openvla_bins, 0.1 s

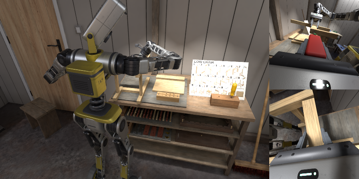R 0 -199 1420, -57 61 55, 26 -50 83, 44. L -311 -219 1491, 97 5 -22, -21 53 -82, 42. Base. Camera 1620, -4 -85 -53

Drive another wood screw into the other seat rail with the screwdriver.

128 128 128 128 128 128 80 129 128 127 128 128 128 74 128 128 128
